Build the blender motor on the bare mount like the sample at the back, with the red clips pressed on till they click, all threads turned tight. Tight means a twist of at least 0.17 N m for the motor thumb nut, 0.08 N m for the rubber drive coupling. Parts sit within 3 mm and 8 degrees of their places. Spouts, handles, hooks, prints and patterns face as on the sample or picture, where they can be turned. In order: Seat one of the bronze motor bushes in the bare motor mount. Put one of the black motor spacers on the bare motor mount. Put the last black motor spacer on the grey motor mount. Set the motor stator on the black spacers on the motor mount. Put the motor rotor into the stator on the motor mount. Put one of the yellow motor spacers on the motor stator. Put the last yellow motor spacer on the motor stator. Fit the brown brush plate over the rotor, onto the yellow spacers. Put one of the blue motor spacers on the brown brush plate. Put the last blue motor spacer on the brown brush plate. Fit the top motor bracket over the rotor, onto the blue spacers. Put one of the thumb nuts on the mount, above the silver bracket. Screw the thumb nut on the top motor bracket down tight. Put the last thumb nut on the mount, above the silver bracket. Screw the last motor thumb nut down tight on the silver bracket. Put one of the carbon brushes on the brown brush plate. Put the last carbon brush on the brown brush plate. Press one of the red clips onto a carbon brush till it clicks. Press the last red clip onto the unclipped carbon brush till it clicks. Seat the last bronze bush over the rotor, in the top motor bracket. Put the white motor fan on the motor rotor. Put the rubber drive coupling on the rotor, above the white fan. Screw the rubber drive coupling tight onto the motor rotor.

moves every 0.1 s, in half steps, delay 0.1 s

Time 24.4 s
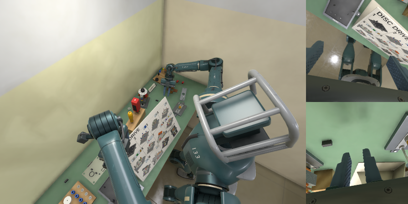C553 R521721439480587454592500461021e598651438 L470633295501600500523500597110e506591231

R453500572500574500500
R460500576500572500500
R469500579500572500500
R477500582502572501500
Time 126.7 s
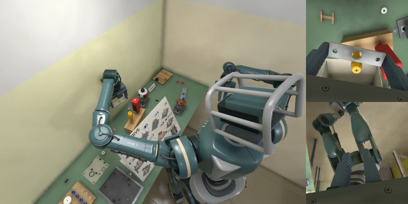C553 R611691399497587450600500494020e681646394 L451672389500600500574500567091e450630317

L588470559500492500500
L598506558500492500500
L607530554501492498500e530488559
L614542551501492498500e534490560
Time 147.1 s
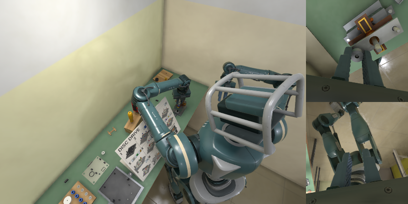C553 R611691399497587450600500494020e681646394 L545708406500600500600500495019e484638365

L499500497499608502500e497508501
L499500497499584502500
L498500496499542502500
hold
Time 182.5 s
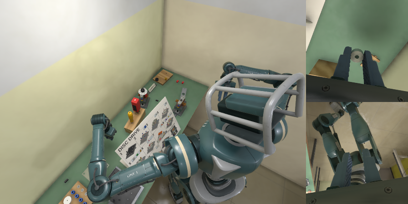C553 R611691399497587450600500494020e681645394 L437705346499600500406500533021e449655272

L574414571501490498500
L574414571500490500500
L575414570500488500500
L575416570501488498500e494446585
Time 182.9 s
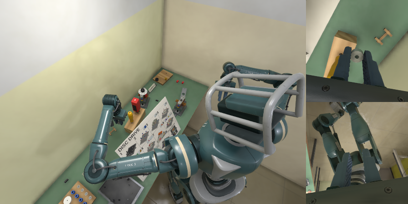C553 R611691399497587450600500494020e681645394 L453686361499600500403499525021e445647288

L577426573501490498500e501442589
L583442577500490500500e509442591
L592466580498490499500e517448598
L597488583500490500500e524456600
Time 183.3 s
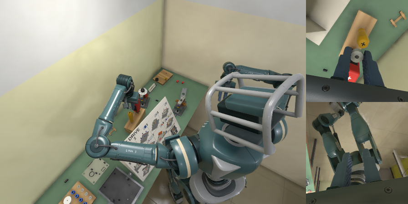C553 R611691399497587450600500494020e681646394 L471673378500600499402500518021e447635309

L599502584501490498500e532464600
L604506584503488499500e541468601
L607512579503488499500e549474598
L610520569501490498500
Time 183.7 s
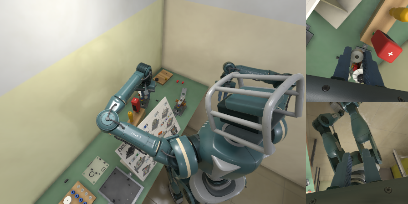C553 R611691399497587450600500494020e681646394 L494674395499600499400500509021e456627331

L611528563501490498500
L615532561502490501500
L616538555502490501500
L614544546501490498500
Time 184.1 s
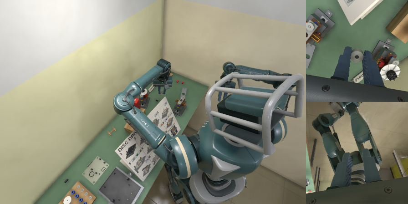C553 R611691399497587450600500494020e681646394 L520681408499600499400499502021e471626351

L614554539501490498500e576510568
L613560532503490499500
L608562529503490499500
L596564526500492500500
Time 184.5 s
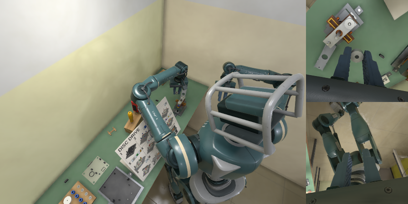C553 R611691399497587450600500494020e681646394 L544693415500600499400500494021e489630365

L572556519500494500500
L540542512503496499500
L513524505
L502510501
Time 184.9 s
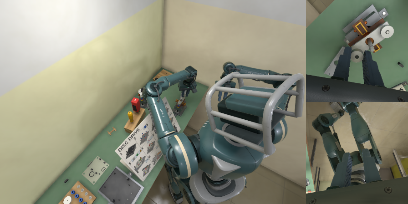C553 R611691399497587450600500494020e681646394 L555703418500600500400500491021e498635371

hold
hold
L500500504
L499500509
L497502512
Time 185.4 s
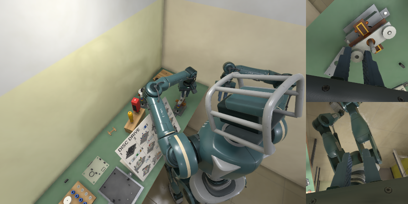C553 R611691399497587450600500494020e681646394 L555703418500600500400500491021e498636371

L496504514
L499506509
L500508504
L499510502
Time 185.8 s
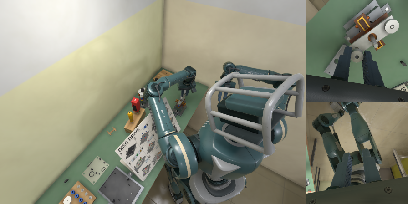C553 R611691399497587450600500494020e681646394 L555704420500600500400500491021e499637371

L500510500
L500512500
L500512500
L500510500
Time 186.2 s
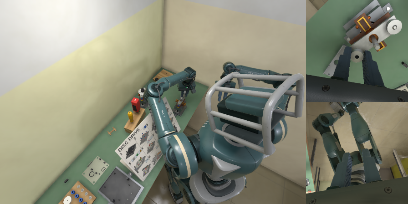C553 R611691399497587450600500494020e681646394 L555707421500600500400500491021e499638372

L500506500
hold
L500500500
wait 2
L500500500500544500500
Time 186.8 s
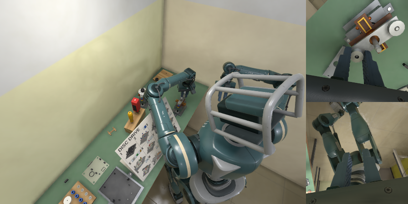C553 R611691399497587450600500494020e681646394 L555708421500600500400500491021e499638372

L500500500500588500500
L500500500499604502500
L500500500499604502500
L500500500500604500500
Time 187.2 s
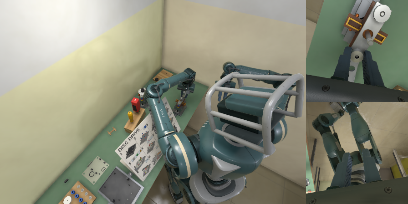C553 R611691399497587450600500494020e681646394 L555708421500600500414500550021e499641372

L500500500500604500500
L500500500500606500500
L501500498500606500500
L501500498500606500500
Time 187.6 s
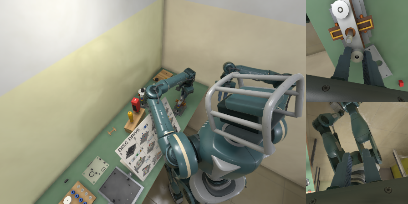C553 R611691399497587450600500494020e681646394 L555708421500600500475500597021e498643372

L501500498499604502500
L501500498499604502500e502504501
L501500498500606500500
L501500498498606499500
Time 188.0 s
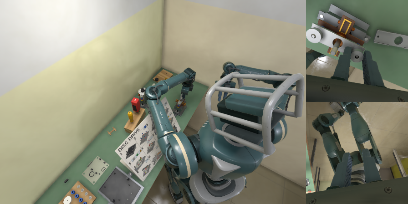C553 R611691399497587450600500494020e681646394 L555708421500600500550500586021e498645372

L501500498499606502500
L501500498499604502500
L499500497497606501500
L499500497497606501500
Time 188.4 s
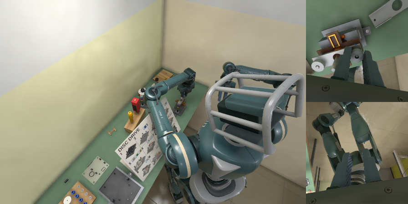C553 R611691399497587450600500494020e681646394 L555708421500600500597500525021e498647372

L499500497499604502500
L499500497499606502500
L499500497499598502500
L499500497499562502500
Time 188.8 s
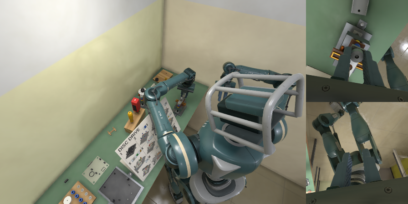C553 R611691399497587450600500494020e681646394 L555708421500600500586500449021e497648372

hold
hold
hold
L499500497499500502510
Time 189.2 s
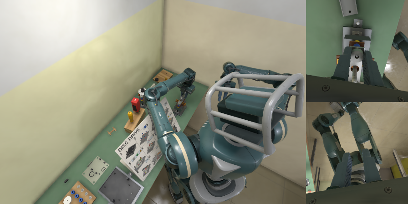C553 R611691399497587450600500494020e681646394 L555708421500600500575500434021e497648372

L499500497499500502507
hold
hold
L499500502500474500500e501488498
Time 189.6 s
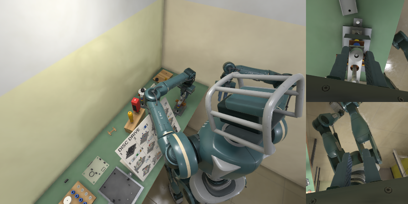C553 R611691399497587450600500494020e681646394 L555708421500600499575500434028e498648372

L499500502500432500500
L500498500500402500500
L500498500500392500500
L500500500500390500500
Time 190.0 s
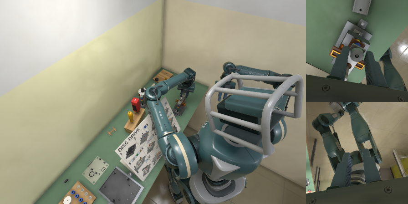C553 R611691399497587450600500494020e681646394 L555708421500600499600500492028e498646372

L500500500502392501500
L500500500502392501500
L500500500501390498500
L500500500501392498500
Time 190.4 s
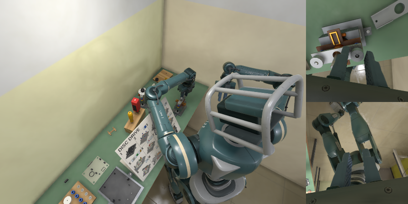C553 R611691399497587450600500494020e681646394 L555708421500600500567500575028e498645372

L500500500500392500500
L500500500500392500500
L500500500500392500500
L500500500500390500500
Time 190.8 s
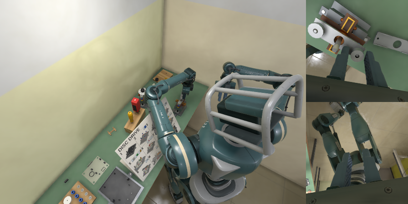C553 R611691399497587450600500494020e681646394 L555708421499600499502501600028e499643372

L500500500500390500500
L499500502500392500500
L499500502502392501500
L500500500502392501500e503484499
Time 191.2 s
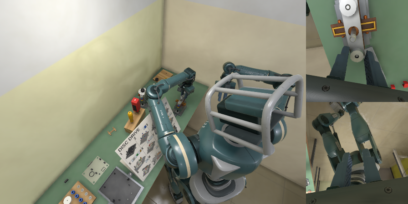C553 R611691399497587450600500494020e681646394 L555708421499600499428500569028e499642372

L501500498501392498500
L500498500501392498500
L500500500500390500500
L500500500500390500500
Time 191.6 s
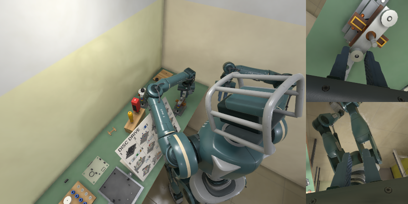C553 R611691399497587450600500494020e681646394 L555708421500600499400500495028e499639372

L500500500500392500500
L500500500500392500500e508480498
L500500500500392500500
L500498500500392500500
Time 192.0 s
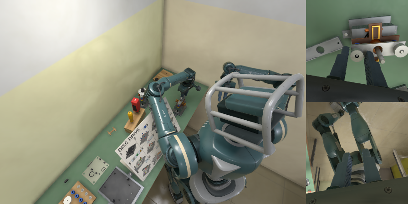C553 R611691399497587450600500494020e681646394 L555708421500600499436499423028e501636371

L500498500500392500500
L500500500500392500500
L500500500500392500500
L500500500500416500500
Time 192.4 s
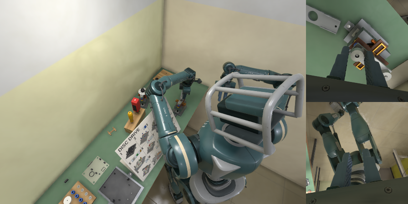C553 R611691399497587450600500494020e681646394 L555707421500600499511499401028e502632371

L500500500500458500500
hold
hold
L500500500500502500472
